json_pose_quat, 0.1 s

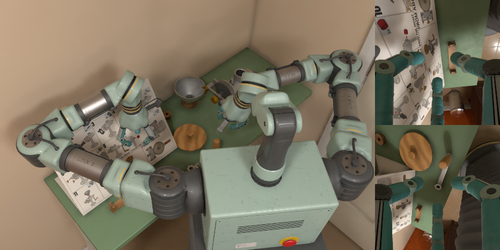R 393 11 198, 18 25 -95, -92 -31 -26, 46, tips 0 -31 147, 27 15 146, -27 16 146. L 357 302 209, -1 0 -100, -52 -85 1, 45, tips 0 30 146, 26 -15 147, -26 -15 147. Base. Camera -398 221 1227, 61 -7 -79, -11 -99 0
{"right": {"position": [0.393, 0.011, 0.198], "rotation": [0.158, -0.808, 0.568, -0.001], "gripper": 0.046, "thumb": [0.000, -0.031, 0.147], "index": [0.027, 0.015, 0.146], "middle": [-0.027, 0.016, 0.146]}, "left": {"position": [0.357, 0.302, 0.209], "rotation": [0.003, 0.962, -0.271, -0.004], "gripper": 0.045, "thumb": [0.000, 0.030, 0.146], "index": [0.026, -0.015, 0.147], "middle": [-0.026, -0.015, 0.147]}, "base": [0.000, 0.000, 0.000]}

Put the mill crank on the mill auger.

{"right": {"position": [0.399, 0.024, 0.164], "rotation": [0.185, -0.726, 0.662, 0.021], "index": [0.027, 0.015, 0.147], "middle": [-0.027, 0.015, 0.147]}, "left": {"rotation": [0.002, 0.963, -0.271, -0.004], "index": [0.027, -0.016, 0.147], "middle": [-0.026, -0.016, 0.147]}}
